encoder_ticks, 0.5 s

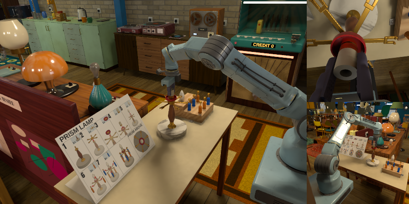R joints -18 53 -51 75 17 84 119, 664 -79 247, -1 0 -100, 5 -100 0, 29. Torso joints 525. Camera 114 850 760, 52 -71 -47, -82 -56 -6
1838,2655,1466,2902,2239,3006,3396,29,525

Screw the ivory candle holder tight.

1784,2698,1342,2931,2320,3063,3737,28,526
